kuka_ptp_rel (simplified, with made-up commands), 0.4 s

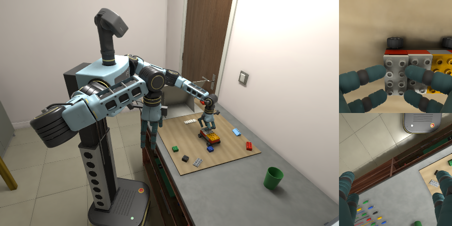R joints 154 79 -127 123 -67 106 133, 349 -322 1253, 0 0 -100, 0 100 0, 112, tips 19 -66 131, 19 66 131, -19 66 131, -19 -66 131. L joints 69 21 -81 49 -105 78 -26, 593 189 936, -1 -1 -100, 58 -81 1, 21, tips 19 18 109, 19 -19 109, -19 -19 109, -19 19 109. Torso joints 834. Base. Camera 484 -871 1702, -11 84 -53, 99 16 4

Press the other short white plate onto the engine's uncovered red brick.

L: PTP_REL {A1 0.08, A2 -0.53, A3 -0.27, A4 -0.34, A5 -0.41, A6 -0.14, A7 0.35}
L: GRIP(7.6)
L: SET_thumb({thumb_x 0.0, thumb_y -6.6, thumb_z 0.0})
L: SET_index({index_x 0.0, index_y 6.0, index_z 0.0})
L: SET_middle({middle_x 0.0, middle_y 5.2, middle_z 0.0})
L: SET_ring({ring_x 0.0, ring_y -6.0, ring_z 0.0})
